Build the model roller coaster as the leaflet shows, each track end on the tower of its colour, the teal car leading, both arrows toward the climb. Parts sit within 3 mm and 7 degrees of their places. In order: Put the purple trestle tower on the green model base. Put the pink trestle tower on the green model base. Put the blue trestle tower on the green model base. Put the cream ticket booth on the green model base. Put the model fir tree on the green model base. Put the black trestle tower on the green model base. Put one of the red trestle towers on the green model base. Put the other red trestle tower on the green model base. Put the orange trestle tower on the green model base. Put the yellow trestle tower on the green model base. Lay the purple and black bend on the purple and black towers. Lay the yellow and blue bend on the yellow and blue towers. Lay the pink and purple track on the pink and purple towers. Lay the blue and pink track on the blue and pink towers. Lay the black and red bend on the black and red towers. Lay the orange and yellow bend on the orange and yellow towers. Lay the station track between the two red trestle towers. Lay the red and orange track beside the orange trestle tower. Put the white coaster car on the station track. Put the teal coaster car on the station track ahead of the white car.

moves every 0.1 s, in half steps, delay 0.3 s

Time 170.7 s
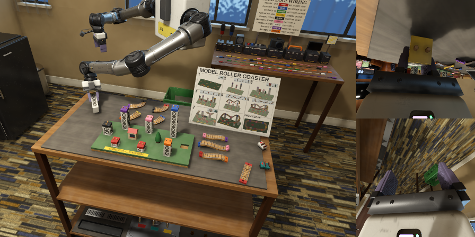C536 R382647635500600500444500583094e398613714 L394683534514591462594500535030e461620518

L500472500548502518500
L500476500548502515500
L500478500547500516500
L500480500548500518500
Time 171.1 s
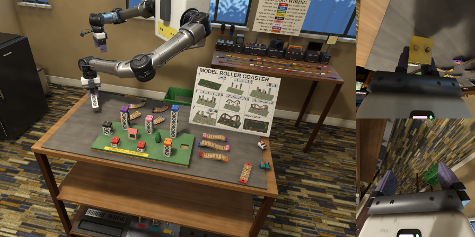C536 R382647635500600500444500583094e397613714 L394677534503600494594499534030e470621506

L501482498548500518500
L501484498549500516500
L500488500548500518500
L500490500548502518500
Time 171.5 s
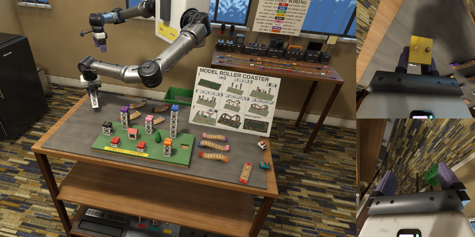C536 R382647635500600500444500583094e397613714 L394672534491596528594499533030e479626501

L501494498547502516500
L501500498544500516500
L501508498538500514500
L501516498528500511500
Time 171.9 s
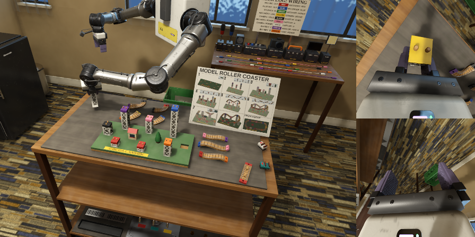C536 R382648635500600500444500583094e397613714 L394669534480579558595499532030e485632500

L500518500518500507500
L500514500
L500510500503500500500
hold
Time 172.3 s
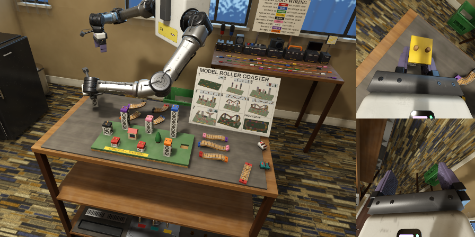C536 R382648635500600500444500583094e397613714 L394671533474560576595500532030e488638504

L498502499
hold
L500500500
L500500500500500500511
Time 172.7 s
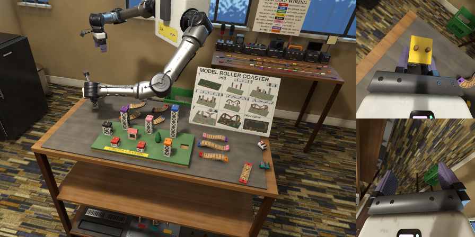C536 R382647635500600500444500583094e397613714 L394673533474558577595500532030e488639504

L500500500
hold
hold
hold
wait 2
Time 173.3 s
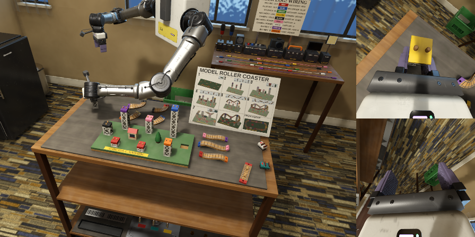C536 R382647635500600500444500583094e397613714 L394673533474558577595500532037e488639504

hold
L506490487e506490487
L509476474500500500514
L509452468497502503500
L507432477493504505500
L503418490484510513500
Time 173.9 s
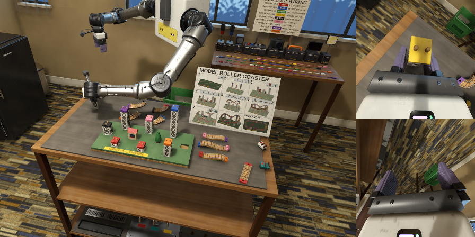C536 R382647635500600500444500583094e397613714 L395672532474558577595500532041e489637502

L501416498475518520500
L499436504461528527500
L496460507450536534500
L495486509442548537500e485460484
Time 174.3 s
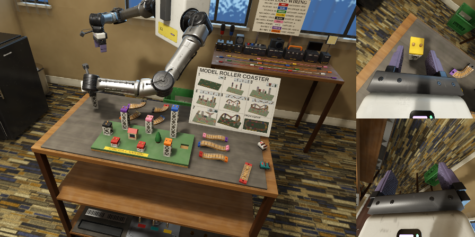C536 R382648635500600500444500583094e398613714 L396658528473563573596509527055e490631496

L496500507436556535500
L498508506433562532500
L496508507433564526500
L496508507433568519500
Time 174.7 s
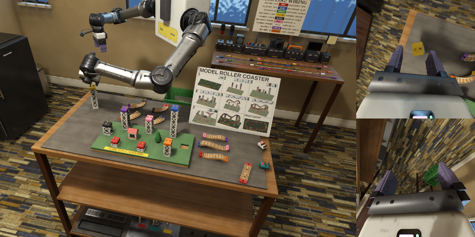C536 R382648635500600500444500583094e398613714 L396651529475580554593535491055e487623493

L496506507436568513500
L498506506439566506500
L498508506446558501500
L497508503459546499500
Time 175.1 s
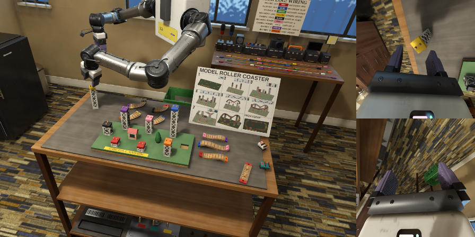C536 R382648635500600500444500583094e397613714 L395653530478595522568531434055e481616493

L499510502473530498500
L500510500486516498500
L500508503
hold
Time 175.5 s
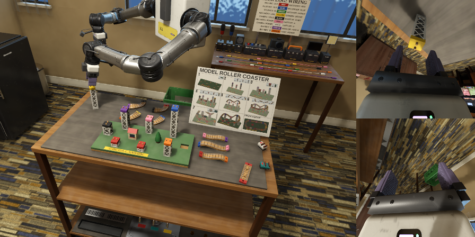C536 R382647635500600500444500583094e397613714 L394654531480598496537504407055e476611495

L500502500
hold
hold
hold
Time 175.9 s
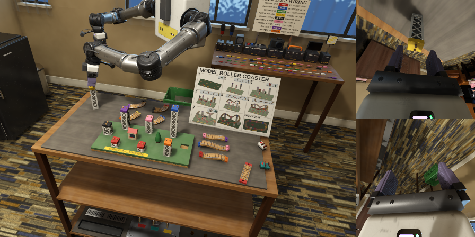C536 R382647635500600500444500583094e397613714 L394656532480598493533500405055e475611495

L499506502
L497516503
L499530504
L500542503500500500489
L501542498
L501534498
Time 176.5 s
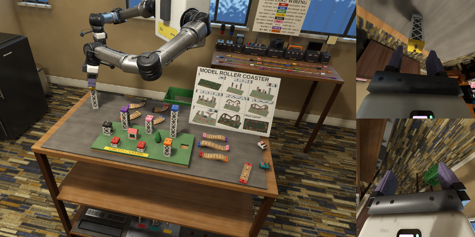C536 R382647635500600500444500583094e397613714 L394658532480598493533500405055e475612496

L500518500
hold
hold
L500500500500500500460
